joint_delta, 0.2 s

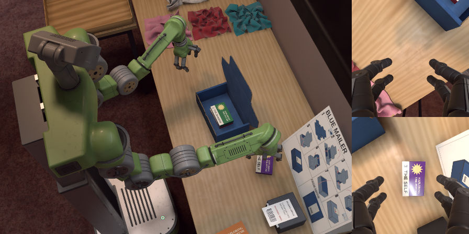R joints 5 15 57 30 49 -118 63, 632 -208 853, 12 14 -98, 89 -46 4, 99, tips 18 -58 147, 18 58 147, -18 58 146, -18 -58 147. L joints 19 -19 81 56 57 -140 77, 497 327 902, 15 0 -99, -75 -65 -11, 69, tips 19 43 146, 18 -43 146, -18 -43 147, -18 43 147. Torso joints 666. Base. Camera 192 -796 2398, 9 50 -86, 94 -32 -9

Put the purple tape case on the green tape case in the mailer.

R505519480493491524503500t500500500i500500500m500500500r500500500 L501497502501502499500501t500500500i500500500m500500500r500501500 B500500500
